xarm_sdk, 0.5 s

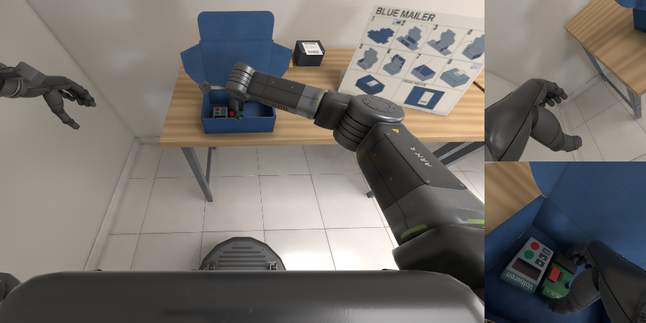R 610 23 885, 0 0 -100, 100 4 0, 80, tips 15 2 124, 21 97 125, 4 98 125, -12 97 121, -27 91 108. L 463 451 1013, 0 0 -100, -100 1 0, 73, tips 15 -3 124, 21 -91 126, 4 -91 125, -12 -91 122, -27 -92 108. Base. Head 0 55. Camera 89 3 1355, 53 0 -85, 0 -100 0
right.set_servo_cartesian([609.5, 23.4, 885.3, 179.9, -0.2, 92.3])
right.set_gripper_position(712)
right.move_thumb(14.7, 1.7, 124.2)
right.move_index(20.9, 96.6, 125.2)
right.move_middle(3.9, 97.6, 125.1)
right.move_ring(-12.2, 97.1, 121.5)
right.move_little(-27.2, 91.2, 108.5)
left.set_servo_cartesian([463.3, 450.6, 1013.2, -179.8, -0.1, -90.3])
left.set_gripper_position(644)
left.move_thumb(15.3, -3.1, 124.4)
left.move_index(20.9, -90.7, 125.8)
left.move_middle(3.8, -90.8, 125.3)
left.move_ring(-12.3, -91.2, 121.6)
left.move_little(-27.4, -92.3, 108.0)
base.move(0.0, 0.0, 0.0)
head.move(-0.1, 55.0)

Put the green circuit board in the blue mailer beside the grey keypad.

right.set_servo_cartesian([609.2, 23.5, 880.9, 179.9, -0.2, 92.2])
right.set_gripper_position(800)
right.move_thumb(14.7, -4.8, 124.0)
right.move_index(21.0, 102.3, 125.0)
right.move_middle(3.8, 103.2, 125.0)
right.move_ring(-12.2, 102.9, 121.3)
right.move_little(-27.2, 96.6, 106.1)
left.set_servo_cartesian([463.5, 450.5, 1013.1, -179.8, 0.0, -90.3])
left.set_gripper_position(645)
left.move_thumb(15.5, -3.0, 124.3)
left.move_index(20.8, -90.8, 125.8)
left.move_middle(3.8, -91.0, 125.3)
left.move_ring(-12.2, -91.4, 121.6)
left.move_little(-27.4, -92.6, 108.5)
base.move(0.1, 0.0, 0.0)
